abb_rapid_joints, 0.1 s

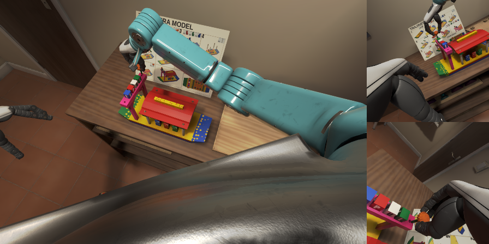R joints 51 1 -45 73 22 -71 4, 578 4 235, 12 -12 -99, 79 61 2, 19, tips 16 27 125, 21 61 126, 4 61 125. L joints 2 53 8 113 83 -77 -11, 375 326 263, -16 -25 -96, -84 54 0, 96, tips 15 12 123, 21 -106 124, 4 -106 125. Torso joints 463. Base. Head -17 63. Camera 87 -19 680, 43 -13 -89, -30 -96 0
T_ROB_R: MoveAbsJ [51.4,1.0,-44.7,72.6,21.9,-71.0,4.0], vmax, fine, tool0;
T_ROB_R: g_MoveTo 18.9;
T_ROB_R: Set_thumb [15.6,27.2,124.6];
T_ROB_R: Set_index [21.2,60.8,126.5];
T_ROB_R: Set_middle [4.5,61.3,125.3];
T_ROB_L: MoveAbsJ [1.6,53.5,8.4,112.6,82.8,-77.4,-11.5], vmax, fine, tool0;
T_ROB_L: g_MoveTo 96.0;
T_ROB_L: Set_thumb [15.2,12.0,123.1];
T_ROB_L: Set_index [21.2,-105.7,124.2];
T_ROB_L: Set_middle [4.1,-106.2,125.3];
Set_torso [463.5];
Set_base [0.0,0.0,0.0];
Set_head [-17.2,63.0];

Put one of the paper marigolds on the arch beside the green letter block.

T_ROB_R: MoveAbsJ [51.4,1.0,-44.5,72.4,22.1,-70.9,3.9], vmax, fine, tool0;
T_ROB_R: g_MoveTo 4.4;
T_ROB_R: Set_thumb [17.7,40.2,121.5];
T_ROB_R: Set_index [20.4,50.9,123.5];
T_ROB_R: Set_middle [4.6,58.6,124.3];
Set_base [0.0,0.1,0.0];
Set_head [-17.1,62.8];
